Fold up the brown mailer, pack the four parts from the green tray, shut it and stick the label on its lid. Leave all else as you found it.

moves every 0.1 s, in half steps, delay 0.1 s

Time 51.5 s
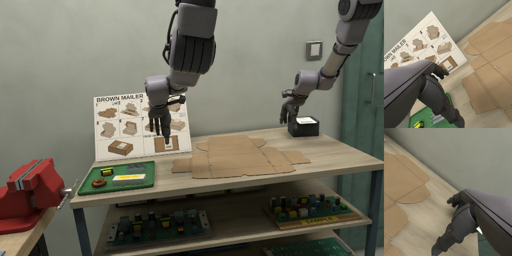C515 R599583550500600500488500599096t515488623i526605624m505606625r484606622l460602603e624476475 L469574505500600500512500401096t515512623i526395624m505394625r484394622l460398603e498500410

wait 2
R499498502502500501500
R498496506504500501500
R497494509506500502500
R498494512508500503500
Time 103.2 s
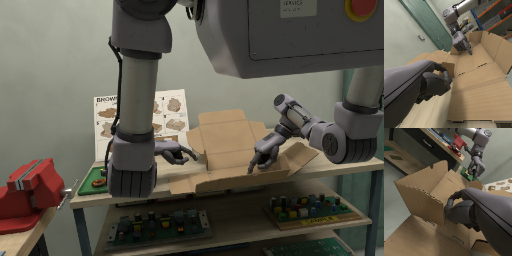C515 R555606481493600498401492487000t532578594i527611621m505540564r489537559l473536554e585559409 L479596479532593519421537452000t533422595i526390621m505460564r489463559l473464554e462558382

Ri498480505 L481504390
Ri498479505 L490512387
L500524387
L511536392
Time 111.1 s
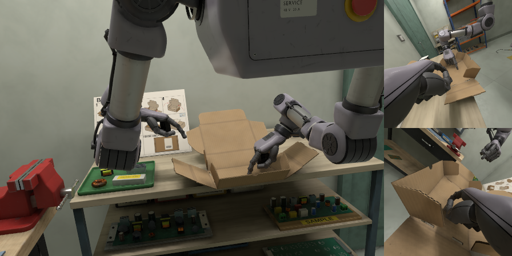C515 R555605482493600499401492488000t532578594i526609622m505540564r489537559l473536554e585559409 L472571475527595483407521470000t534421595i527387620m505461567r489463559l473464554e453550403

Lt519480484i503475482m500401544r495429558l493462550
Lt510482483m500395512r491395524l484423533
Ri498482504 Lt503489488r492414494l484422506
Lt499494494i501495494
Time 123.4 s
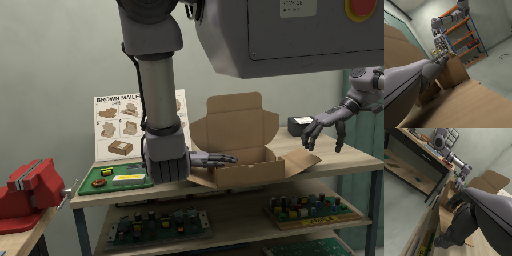C515 R601583472482598499402482491073t515504624i524589626m505595625r485595622l462594607e655534400 L508606471546589494412545486029t555396574i530357597m505347602r480356597l456377585e481558397

R543512549501480496500t500504500i500496500m500495500r500496500l501494502
R546518544501488496500m500495500r500496500l501493502 Lt503501500l501502502
R550524540t500504500m500501500r500497500
R553530535t500512500i500495500m500498500 Ll501502501
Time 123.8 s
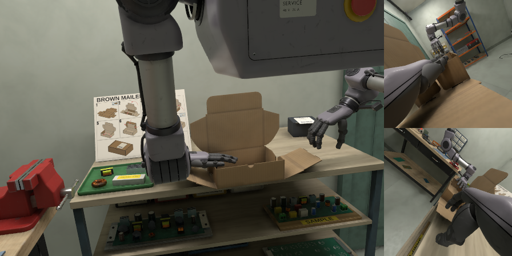C515 R609585481484599497403484482065t515507624i524586626m505588625r486589622l463587609e649538409 L508606471546589494412545486029t555396574i530357597m505347602r480356597l456378585e481558397

R552536533t500501500i500499500m500498500 Lt504502501
R525550520501500492500t500498500i500501500 Lt505503501l501502501
R498564510502500486500 Ll501500500
R480556501503500484500i500501500 Ll500499499
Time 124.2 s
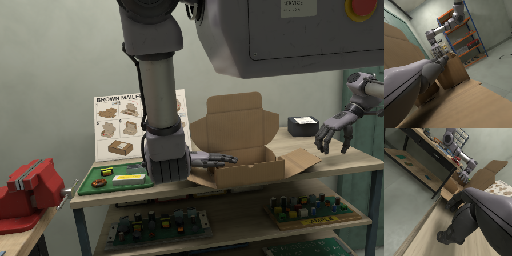C515 R617594487487599498403487482060t515510625i524585626m505586625r486586622l464586610e644540416 L508606471546588493412545486029t555396574i530357597m505347602r480356597l456380586e481558398

R476536498503500484500 Lt502501501l500498498
R477514494
R475496492500502502500 Lt502501500l500499500
R469470491497500520500 Ll500499500
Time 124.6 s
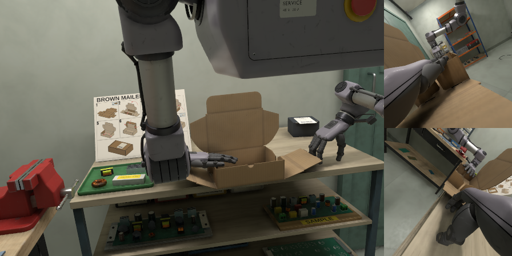C515 R612601487495600499402495482061t515509625i524585626m505583625r486586622l464586610e635546416 L508606471546588492412545485029t555396575i530357597m505347602r480356597l456378583e481558398

R457452491494500536500 Ll500500501
R443446489491500543500m500507500 Lt501501501l501502503
R433450485491500543500m500507500 Lt501501501l501503504
R425454486492500539500m500506500 Ll501504505
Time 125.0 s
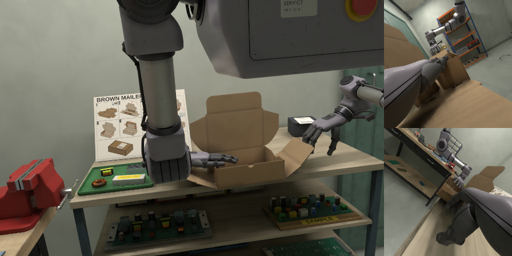C515 R602591486471596495406470483061t515509625i524585626m505585625r486586622l464586610e639543416 L508606471546588493412545486029t553396574i530357597m505347602r480356597l455377583e481558398

R421460485493500533500 Lt501500500l501504505
R417472487496500528500m500502500 Lt501500500
R415482488496500526500t500497500i500503500m500503500r500502500l500502500 Lt500499500
R422492492495500519500m500504500
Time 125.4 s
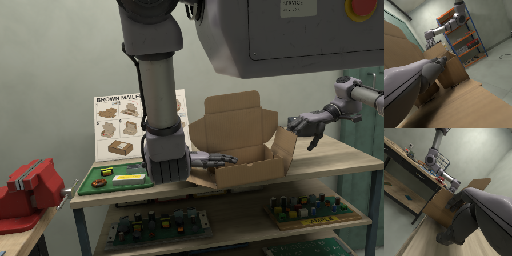C515 R585583484450586491415450484062t515508625i524585626m505586625r486586622l464586610e636546415 L508606471546588494412545486028t551395574i530357597m505347602r480356597l456379586e481558397

R424500492496500514500m500506500 Lt501501500
R432506493498500510500
R440512492499500506500 Lt500501501
R445524491
